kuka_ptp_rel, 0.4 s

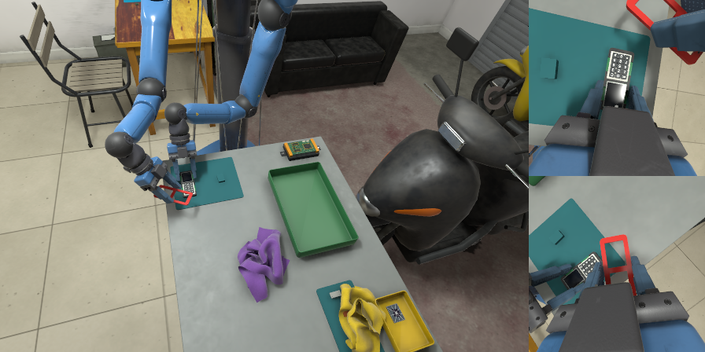R joints -14 41 65 35 -96 -71, 647 58 898, -3 58 -82, 100 5 0, 50. L joints -34 11 104 -31 -99 58, 531 47 846, 47 28 -84, 54 -84 1, 47. Torso joints 617. Base. Camera 1146 443 1741, -62 -11 -78, -28 96 8

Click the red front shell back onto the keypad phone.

R: PTP_REL {A1 -0.95, A2 -7.90, A3 13.75, A4 -2.97, A5 1.82, A6 13.66}
R: GRIP(40.6)
L: PTP_REL {A1 2.91, A2 -2.48, A3 10.10, A4 1.00, A5 -4.46, A6 -7.71}
